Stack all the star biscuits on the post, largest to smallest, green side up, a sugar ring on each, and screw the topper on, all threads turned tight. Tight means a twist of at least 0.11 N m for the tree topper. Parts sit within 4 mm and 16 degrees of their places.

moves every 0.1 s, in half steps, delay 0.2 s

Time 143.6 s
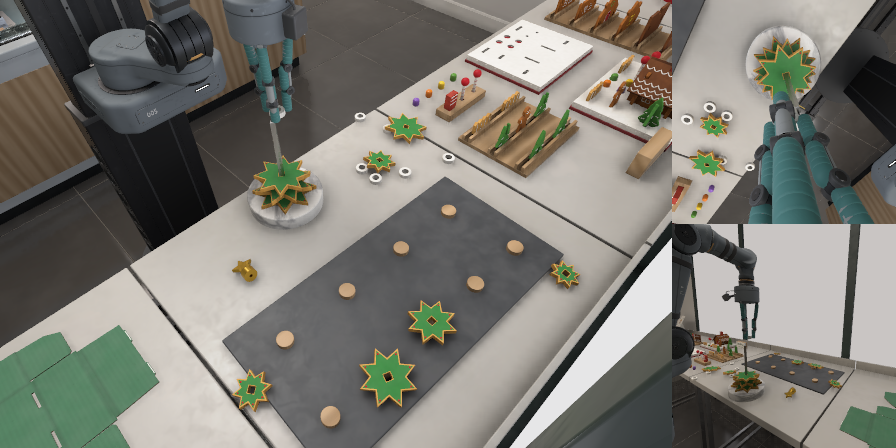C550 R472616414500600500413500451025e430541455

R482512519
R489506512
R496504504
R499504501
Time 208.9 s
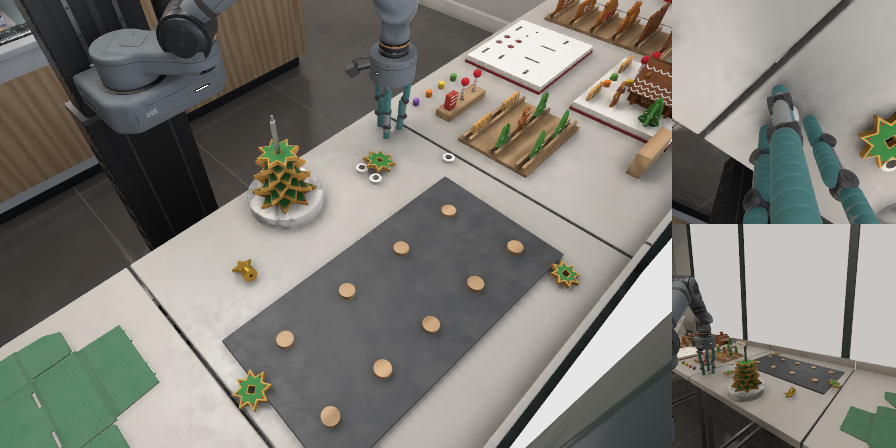C550 R528675474501600500570500428036e479568474

hold
hold
R500496500500500500494
R500476500
R499454499
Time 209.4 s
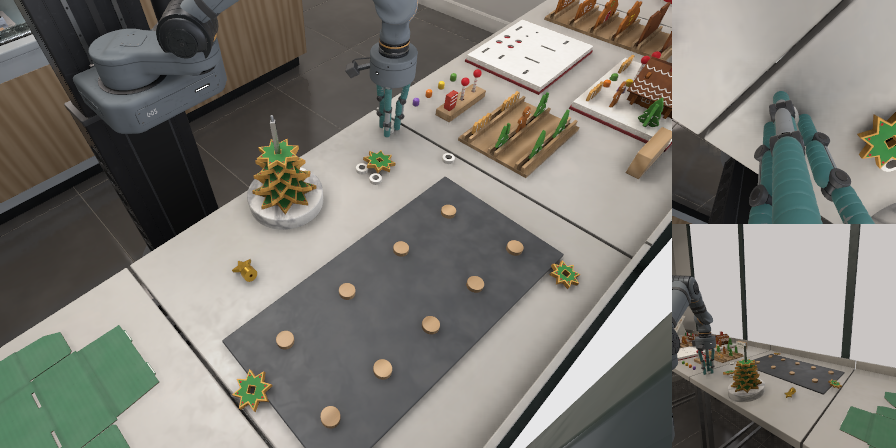C550 R528675474501600500570500428025e479568474

R490432490
R478422480
R459426462
R444434445
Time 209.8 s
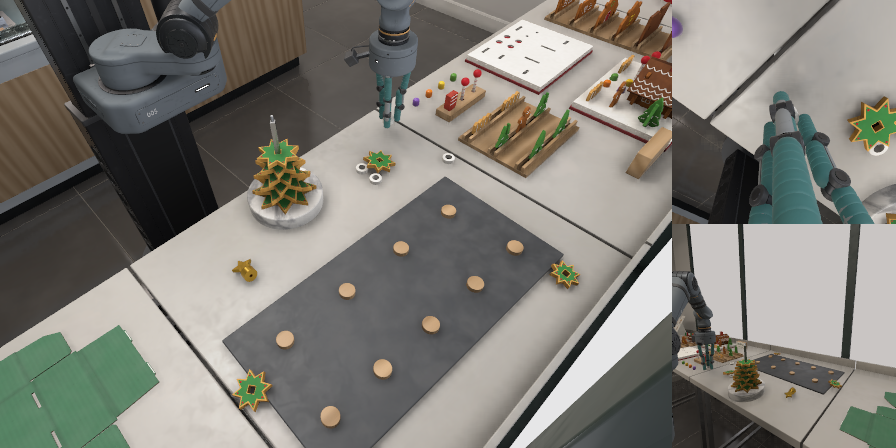C550 R527666473501600500570499428025e475563474

R437438439e440456474
R436438437
R437438441
R437440439
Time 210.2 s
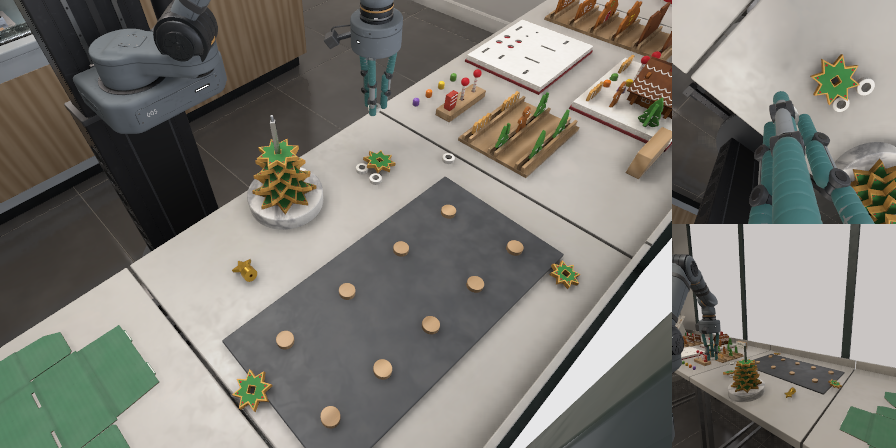C550 R516650463502600500570499428025e462552468

R436440437
R436440437
R437440439
R437440439
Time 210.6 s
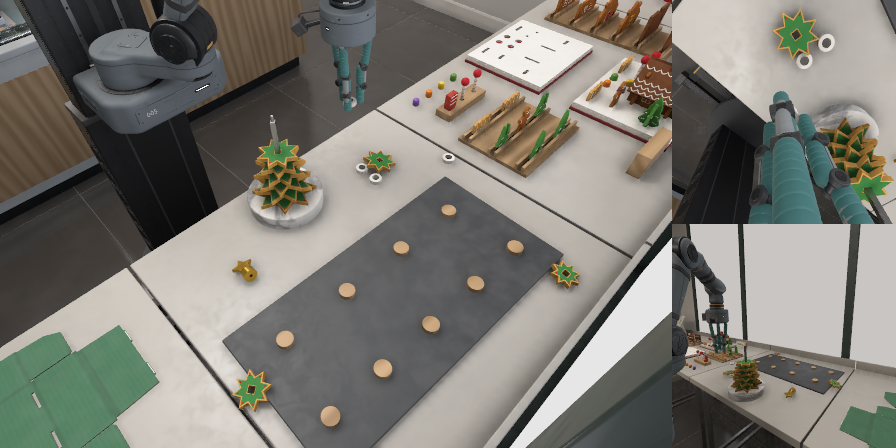C550 R501635448502600500570499429025e443544461

R436442437
R434444436
R431456430
R431470430
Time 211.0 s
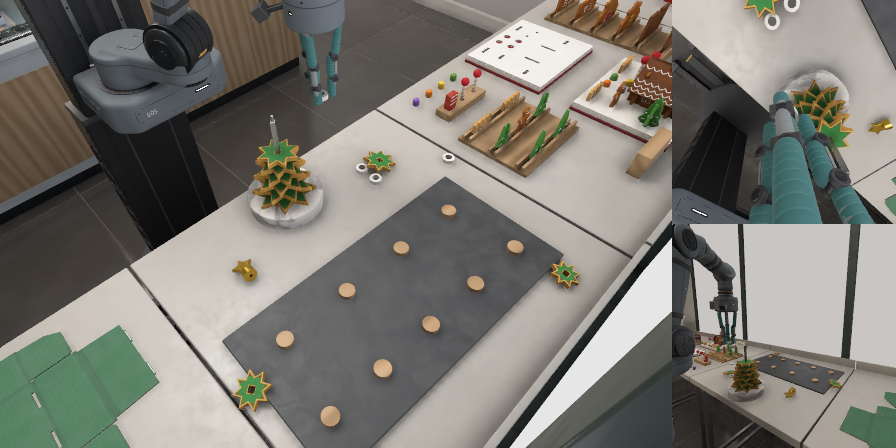C550 R488623436502600500570499429025e433541458

R447484448
R469496469
R488500486
hold
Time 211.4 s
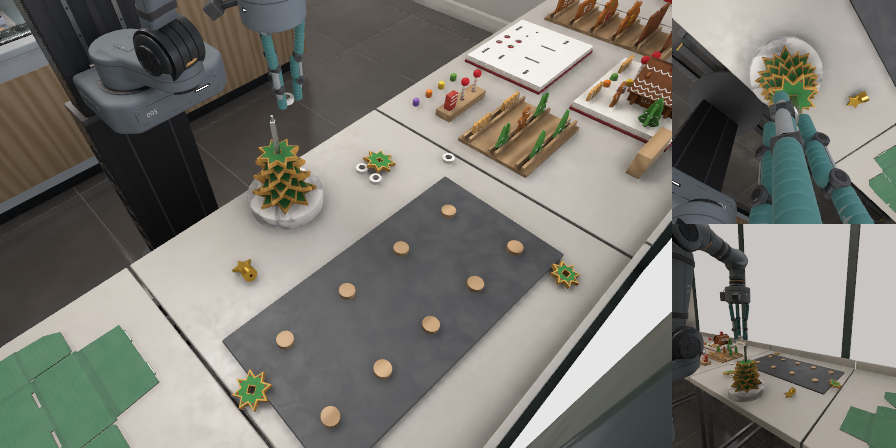C550 R474616421501600500570499428025e423540453

R500500500
hold
R499502499
R488508492
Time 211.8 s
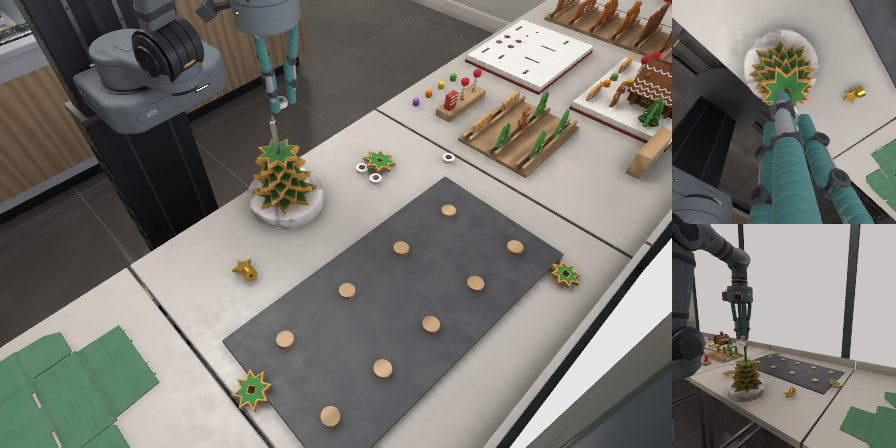C550 R473616420500600500570499428025e423540453

R478514485
R480512487501500501500
R488508492
R496504496499500501500
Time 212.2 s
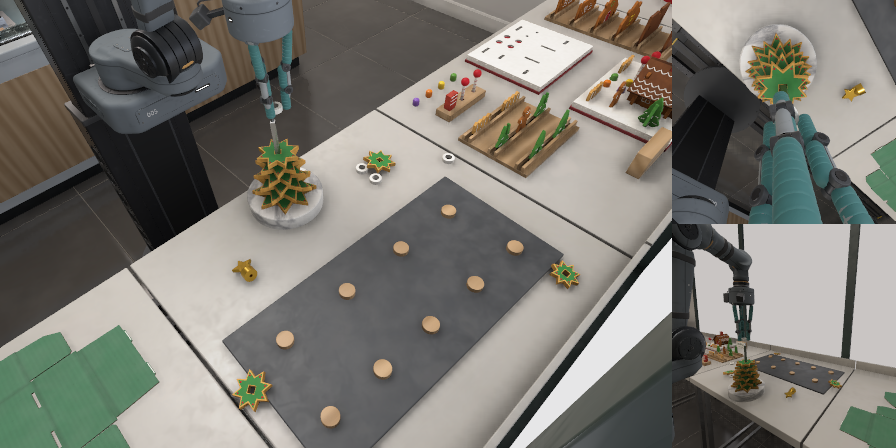C550 R470618418501600500570500428025e422540452

R499504499
R499510499
R500520500
R500524500e509500505
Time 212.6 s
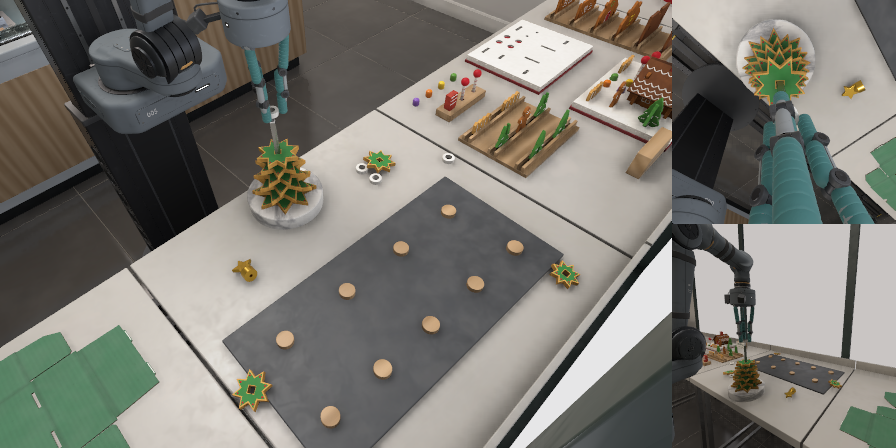C550 R469619417500600500570500429025e421540452

R500520500
R500512503
hold
R500500500
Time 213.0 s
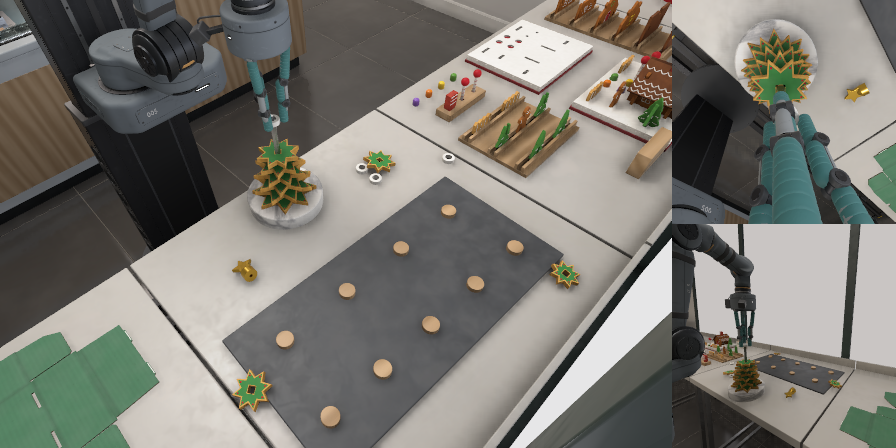C550 R469624417500600500570500428025e422540452

hold
R500504500
R500528500
R500552500
R500562500
